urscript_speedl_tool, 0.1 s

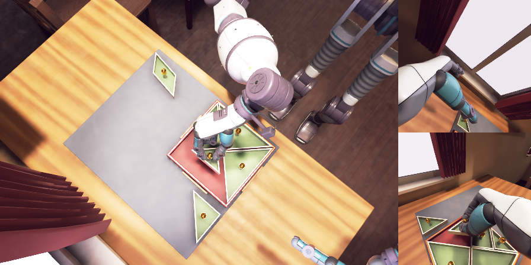R 36 850 154, -5 87 -49, -100 -1 9, 2, tips 21 42 153, 24 74 155, 9 55 79. L 191 663 -127, -88 42 24, 14 -26 96, 119, tips 21 14 152, 30 -130 154, 6 -130 154. Camera 977, 1 97 25, 100 -1 0

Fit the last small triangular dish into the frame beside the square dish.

speedl(in_tool([-0.027, -0.018, 0.056, 0.00, 0.00, 0.00]), a=5) # right
rq_move(255) # right
set_thumb([0.000, 0.000, 0.000]) # right
set_index([0.000, 0.000, 0.000]) # right
set_middle([0.000, 0.000, 0.000]) # right
speedl(in_tool([0.000, 0.000, 0.000, 0.00, 0.00, 0.00]), a=5) # left
rq_move(0) # left
set_thumb([0.000, 0.000, 0.000]) # left
set_index([0.000, 0.000, 0.000]) # left
set_middle([0.000, 0.000, 0.000]) # left
